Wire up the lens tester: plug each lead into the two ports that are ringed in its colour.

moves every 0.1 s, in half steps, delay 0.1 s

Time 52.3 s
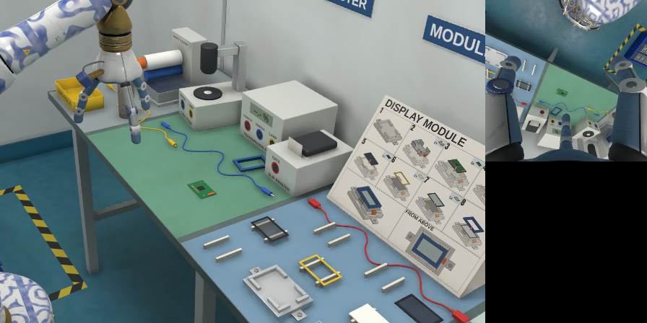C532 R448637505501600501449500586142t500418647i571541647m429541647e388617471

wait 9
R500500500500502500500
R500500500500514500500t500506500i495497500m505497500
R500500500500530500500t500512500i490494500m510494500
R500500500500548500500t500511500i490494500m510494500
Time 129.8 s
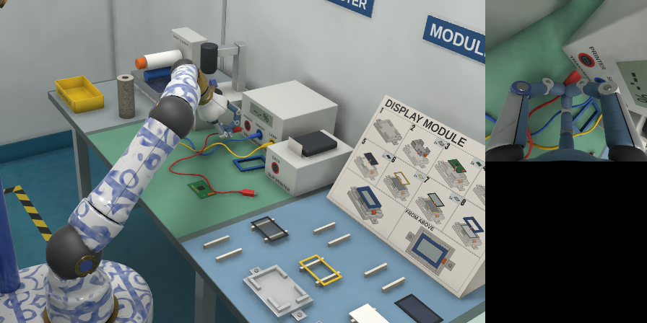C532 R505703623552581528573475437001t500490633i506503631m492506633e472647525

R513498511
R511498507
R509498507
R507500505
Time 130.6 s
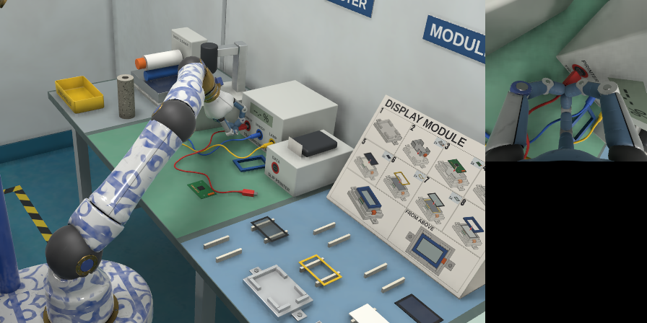C532 R508703625551581528574474438001t500490633i506503631m492505633e472649527

R509500505502500496500
R515502508503500494500
R519502510503500494500
R521502508504500496500
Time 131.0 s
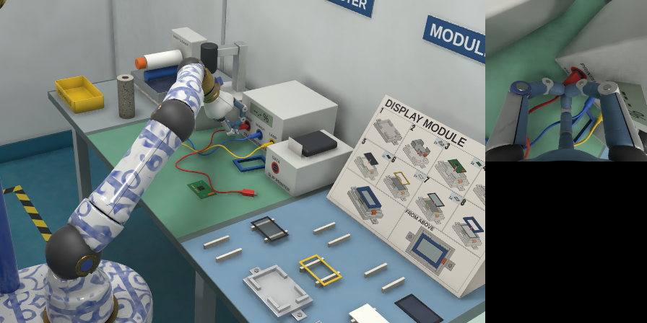C532 R510703627554579529573473438001t500490633i505503630m492505633e472650527

R517500506
R517500506502502498500
R510502503
R506502499
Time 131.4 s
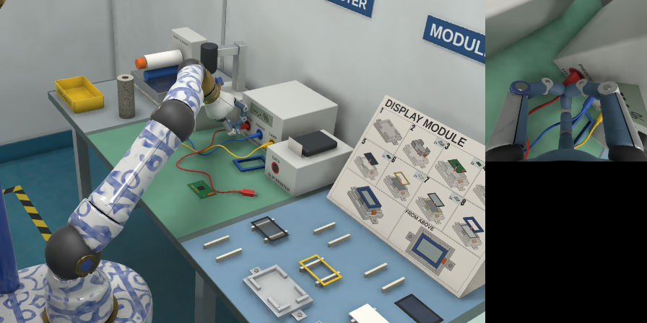C532 R510703627555578530573473437001t500489633i505503630m492505633e472649527

R499502494
R495500492
hold
Ri497499499
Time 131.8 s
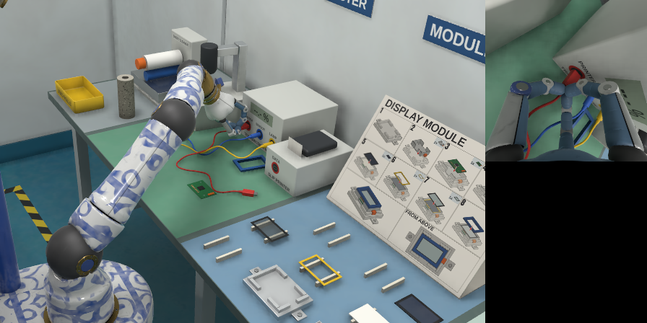C532 R510703626555578530573472437001t500490633i506503631m493506633e472648526

Ri497499498
hold
R498500498
R496500496t500501497i500501499m502497496
R494498497t500495499i506504501m495501498
R494498497t500490501i511507502m490504499
R496500496t500491501m490505501
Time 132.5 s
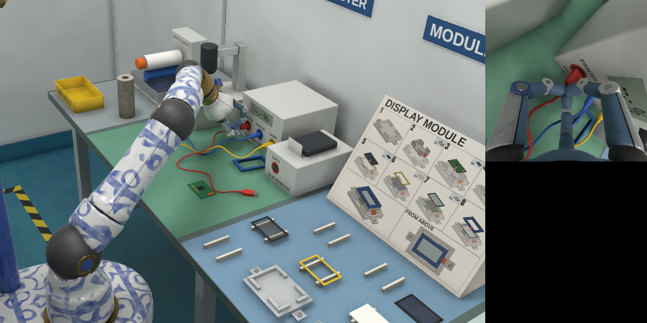C532 R509703625555578530573472437005t500488632i509505631m491505631e472648526

R496500496
R495496494
R495482489t500499500
R494464483500502500500
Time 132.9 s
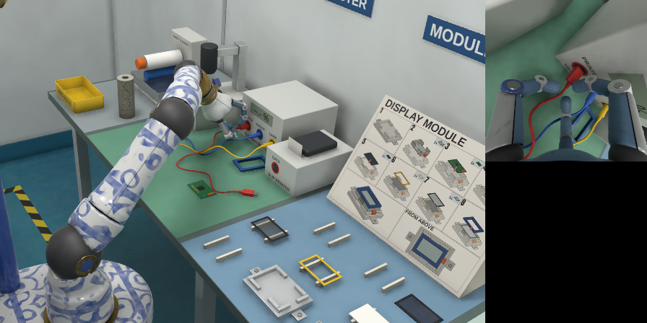C532 R508702624555578530573472437023t500481633i517510633m483510633e471646524

R493444473500506500500
R492432463498510500500
R490424449498516502500
R491420437498520502500
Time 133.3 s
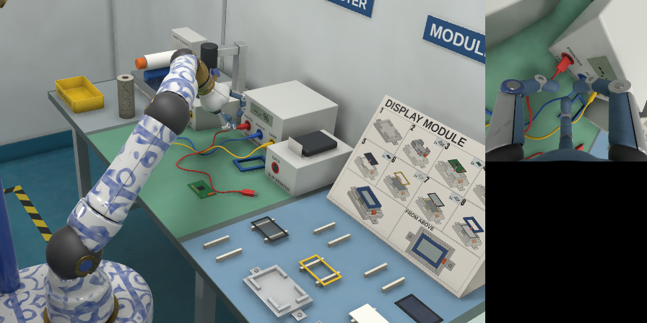C532 R506689617557578526569472433024t500480633i517510633m483510633e468639518

R494424424496524500500
R495436414496528500500
R498454406496530502500
R501472397496530502500e480464444
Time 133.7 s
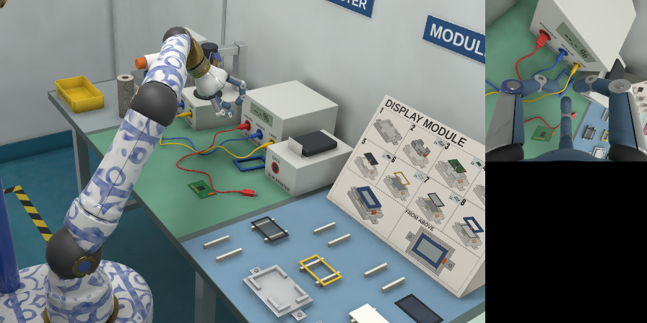C532 R505674600560579514556472422024t500480633i517510633m483510633e462630508

R503496397496532502500
R507518399496532502500
R508544407496532502500
R511564414496530504500
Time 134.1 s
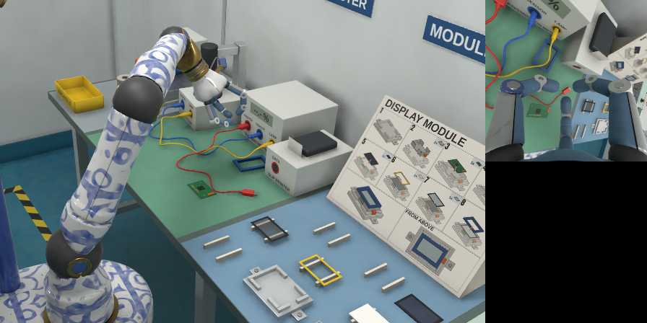C532 R506675577560580499537471412024t500480633i517510633m483510633e456623496

R511578430498526504500
R510586445498522502500
R508582461498516502500
R507572473498510502500
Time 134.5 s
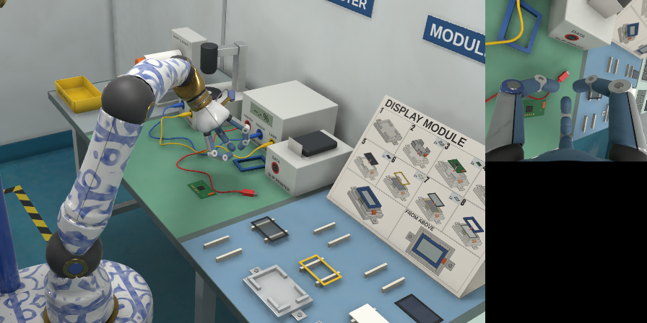C532 R508693563558581488521471407024t500480633i517510633m483510633e456622493

R504554483500506502500
R503538490
R502520496
hold
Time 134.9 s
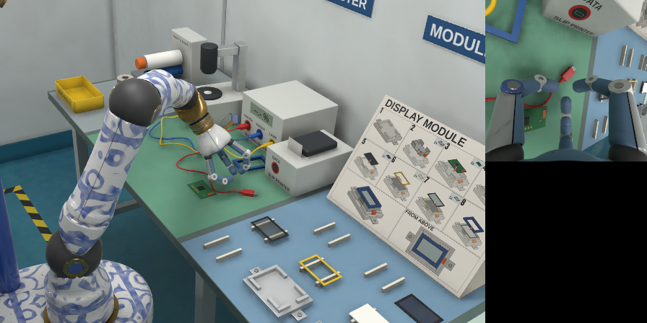C532 R509704559557581485517471406024t500480633i517510633m483510633e458624494

hold
hold
hold
hold
R508512495500496500500
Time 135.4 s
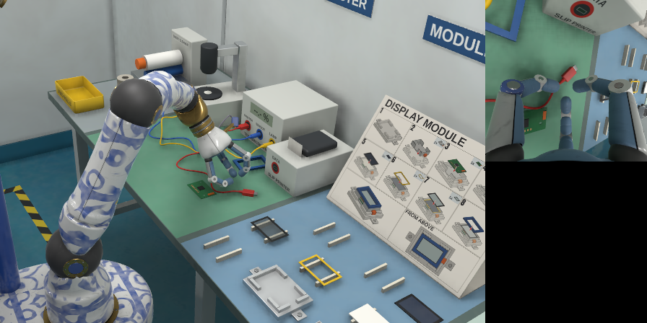C532 R509704559557581485518471406024t500480633i517510633m483510633e458624494

R515526490498492500500
R517530490498492500500
R515528492500492500500
R515522494
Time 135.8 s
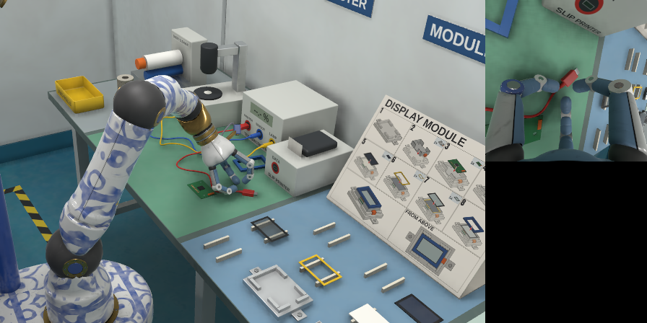C532 R512710558557581488523470407024t500480633i517510633m483510633e460624493

R512518497t500503500i498499500m503499500
R506512499t500506500i496498500m504498500
Rm504498500
R502506498t500504500i496497500m504497500
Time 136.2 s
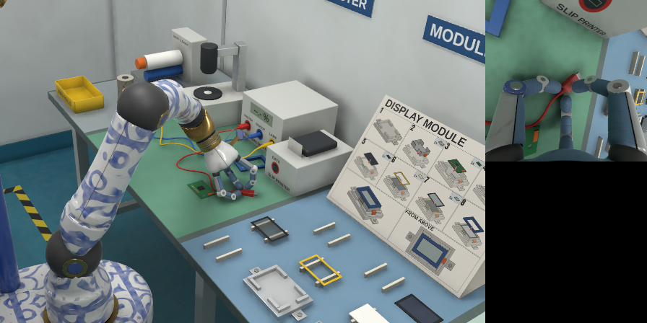C532 R514712557557581489524470407016t500485632i514508633m486508633e461625494

Rt500504500i496497500m504497500
R500506498t500504500i496497500m504497500
R500506498i495498500m504497500
R500506498t500504501i495498500m504497500
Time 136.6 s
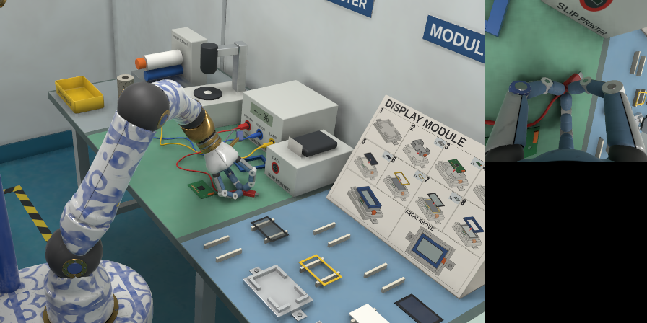C532 R514713557557581489524471407007t500489632i511506633m490506633e462625494

Rt500499500i499500499m500500499
Rt500501498i496498497m503498497
Rt500503497i494497496m504497496
R502496500m505497497
R500488500
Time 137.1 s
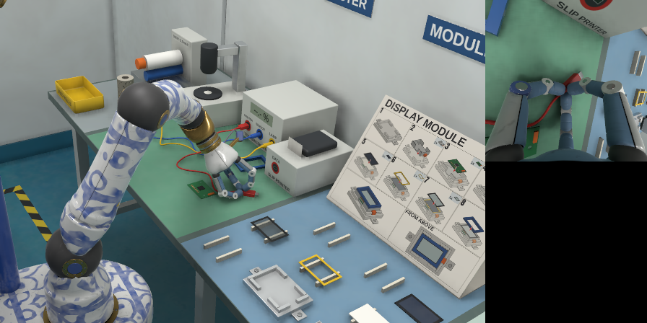C532 R514713557557581489524470408005t500490632i509505631m491505633e461625494

R494474501i498499500
R490464501i499500500
R490466501
R490470501
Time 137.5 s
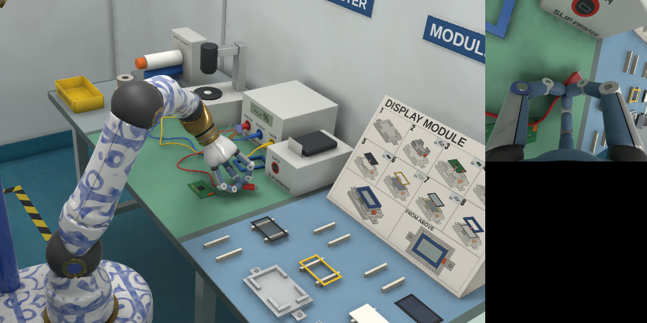C532 R512706557558581489524470408002t500490632i506503630m492506633e458623492

R494484501
hold
hold
hold
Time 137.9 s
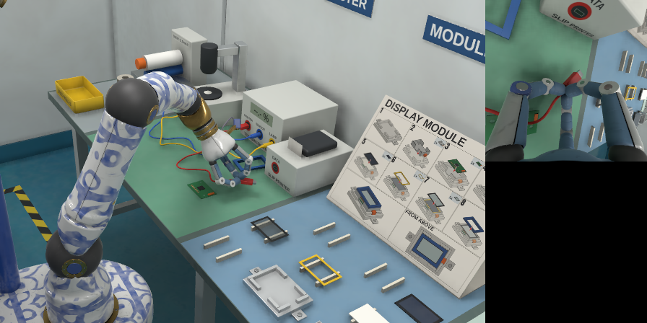C532 R511704557557581488524470408002t500490632i506503630m492506633e456622492

R504492502500494498500
R509486505502488498500
R509486505502482500500
R511486505502476500500
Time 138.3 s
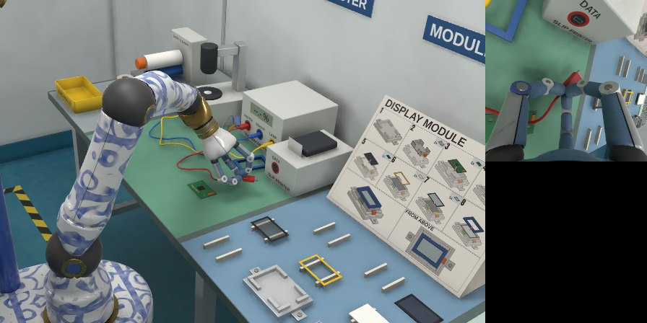C532 R513702558559581494531470410002t500490632i506503630m492506633e454621490

R508484503502472498500e475488475
R508486503504470498500
R510492503504470498500
R512494503504468498500
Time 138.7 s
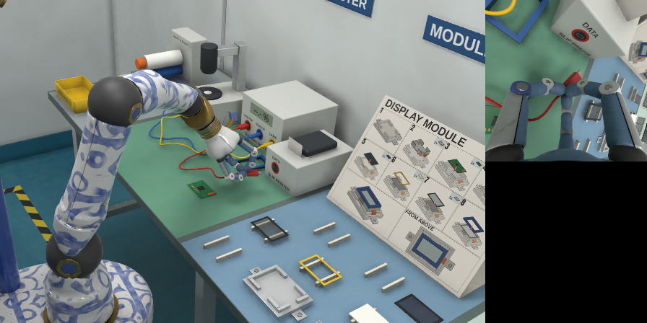C532 R515699560560579509550471418002t500490632i506504630m492506633e448619485

R511500505504468500500
R511502505504470500500
R513506505502470500500
R515508504502470500500
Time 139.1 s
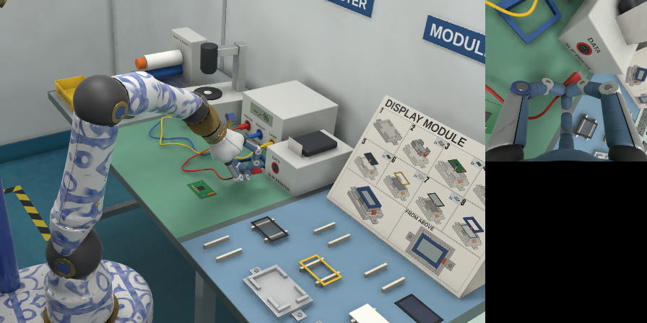C532 R518700561557579524568472432002t500490632i506504630m492506633e444618482

R513510507504474500500
R513510507504478500500
R513510507502486500500
R513508507502492500500
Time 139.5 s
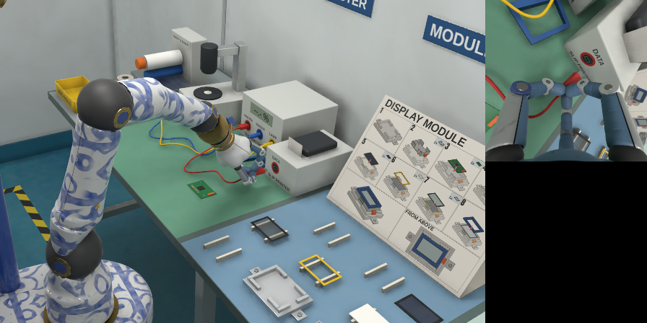C532 R521702563552578535578473443002t500490632i506504630m492506633e448618479

R507504505
R504502502
hold
hold
